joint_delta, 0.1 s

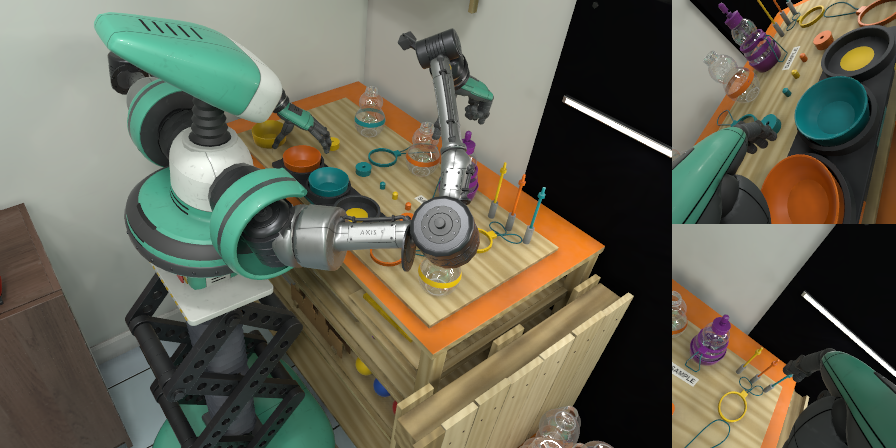R joints 115 55 -72 106 81 -96 49, 486 -197 1245, 1 0 -100, 100 1 1, 96, tips 15 -12 123, 23 106 124, 6 106 125, -10 40 67, -22 39 60. L joints 109 94 -112 130 87 -47 -6, 395 269 957, 0 0 -100, -76 65 0, 96, tips 15 26 115, 21 -120 115, 4 -120 117, -13 -121 113, -28 -117 92. Torso joints 278. Base. Camera -295 -858 1848, 44 61 -66, 82 -57 2

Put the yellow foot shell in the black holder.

R500500500501500499501500t500500500i500500500m500500500r500500501l500500500 L494543513492480492529500t500501500i500498499m500498498r500497498l499498498 B500500500
